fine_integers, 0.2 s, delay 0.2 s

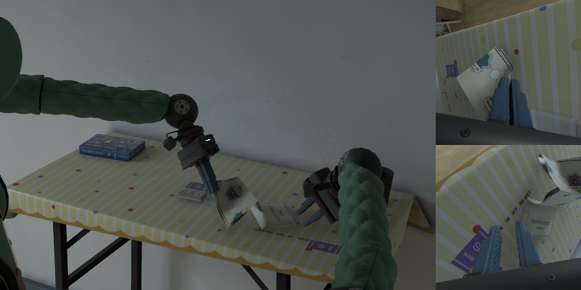R 794 380 91, -28 58 -76, -32 69 64, 20. L 640 590 86, 23 -57 -79, -31 72 -62, 2. Camera 154 -951 839, 29 88 -37, 95 -30 1
79359,38025,9056,6131,-27490,-10023,2000,64038,58977,8645,-5679,28010,-9734,171

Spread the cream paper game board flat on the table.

76576,44629,7040,7163,-26882,-10086,3400,64604,58192,7009,-8791,26638,-9024,0
